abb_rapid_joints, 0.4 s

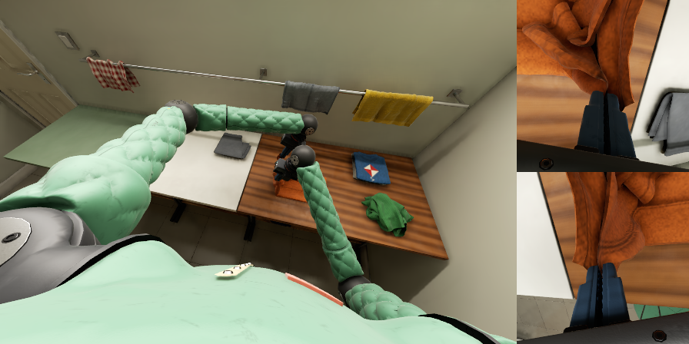R joints 13 9 -31 118 30 -104 43, 595 38 156, 9 37 -92, 4 -93 -37, 3. L joints 71 22 -93 90 69 -103 -110, 742 36 156, -10 37 -92, 3 93 37, 2. Torso joints 856. Base. Camera 136 18 826, 57 14 -81, 24 -97 0
T_ROB_R: MoveAbsJ [12.6,8.6,-31.1,118.0,30.2,-104.2,42.9], vmax, fine, tool0;
T_ROB_R: g_MoveTo 2.8;
T_ROB_L: MoveAbsJ [70.5,21.7,-93.0,90.1,69.4,-102.6,-110.3], vmax, fine, tool0;
T_ROB_L: g_MoveTo 2.2;
Set_torso [856.4];
Set_base [0.0,0.0,0.0];

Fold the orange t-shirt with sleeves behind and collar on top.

T_ROB_R: MoveAbsJ [11.5,10.3,-28.3,119.4,33.2,-103.4,41.3], vmax, fine, tool0;
T_ROB_R: g_MoveTo 1.0;
T_ROB_L: MoveAbsJ [71.5,18.7,-94.2,88.3,69.9,-103.9,-109.3], vmax, fine, tool0;
T_ROB_L: g_MoveTo 0.6;
Set_base [0.0,0.2,0.0];
